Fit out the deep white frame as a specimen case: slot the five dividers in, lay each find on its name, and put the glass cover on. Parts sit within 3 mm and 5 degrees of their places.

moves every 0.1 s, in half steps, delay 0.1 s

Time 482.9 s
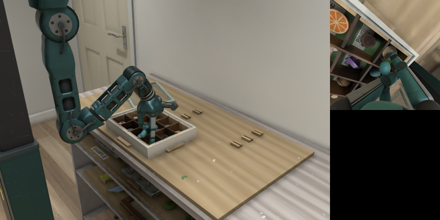C526 R485658514500598480429486430035t500540630i517510662m515491608e421632488

R498506501
R498502504
R496500505
R494500506
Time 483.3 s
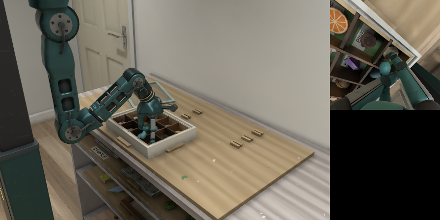C526 R484659515500598480429486430035t500540630i517510662m515491608e420632488

R493500504
R495500503
R498500504
R498500504
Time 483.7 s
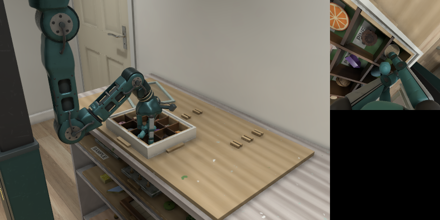C526 R483659516500598480429486430035t500540630i517510662m515491608e419632488

hold
hold
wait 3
R500488500
R500474500
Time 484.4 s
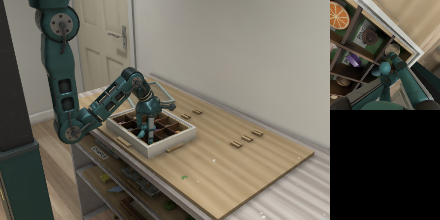C526 R483659516500598480429486430035t500540630i517510662m515491608e419632487

R500452500
R500438500
R500448500
R500466500
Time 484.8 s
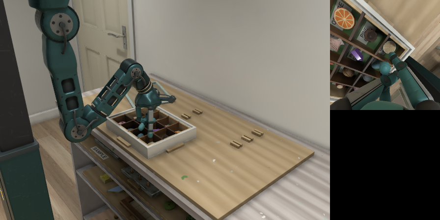C526 R483649516501598481429487430035t500540630i517510662m515491608e425632490

R500484500
hold
hold
hold
hold
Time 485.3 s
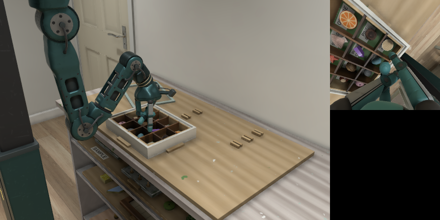C526 R483645516500598480429486430035t500541630i517510662m515491608e428631492

R512504489500502500500
R521514481500504500500
R517540486
R507560493
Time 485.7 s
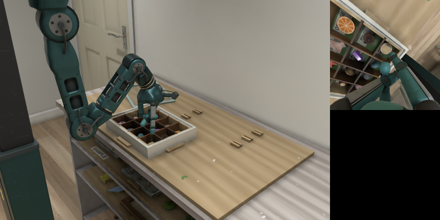C526 R486647514500598481428486432035t500541630i517510662m515491608e428631492

R501554497
R500536500
R500522500
R500514500
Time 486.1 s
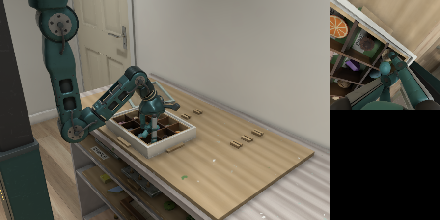C526 R486658513500598480428486432035t500541630i517510662m515491608e422632489

R498506501
R498502504
R496500505
R495500503
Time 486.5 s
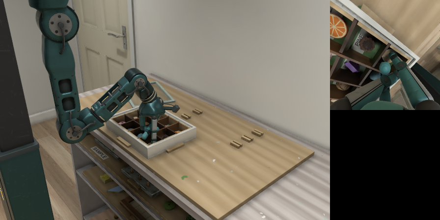C526 R486659514500598480428486432035t500541630i517510662m515491608e421632488

R495500503
R493500504
R495500503
R498500504
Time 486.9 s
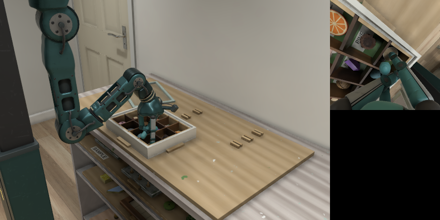C526 R485659515500598480428486432035t500541630i517510662m515491608e420632488

hold
hold
hold
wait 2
R500488500
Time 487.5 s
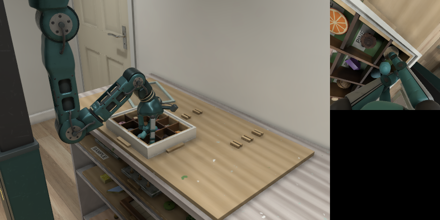C526 R485659515500598480428486432035t500541630i517510662m515491608e420632488

R500472500
R500452500
R500438500
R500446500
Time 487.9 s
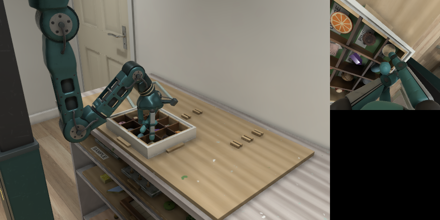C526 R485651515500598481428487432035t500541630i517510662m515491608e423632490

R500466500
R500484500
hold
hold
